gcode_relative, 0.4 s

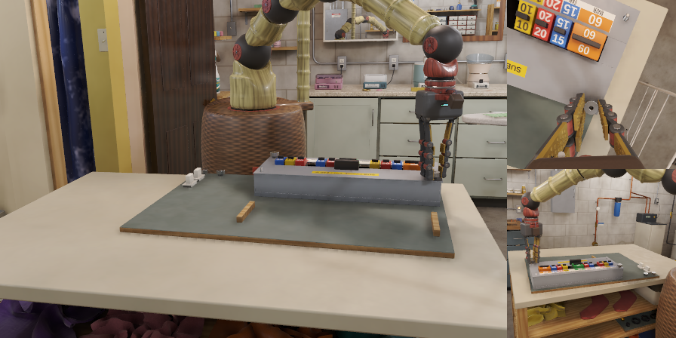R 746 324 96, 0 0 -100, 0 100 0, 23. Camera 1852 -234 410, -96 12 -25, 13 99 -3

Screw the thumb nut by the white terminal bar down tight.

G91 G1 X0.1 Y0.4 Z-0.1 A0.5 B-0.2 C-49.9 S16.7
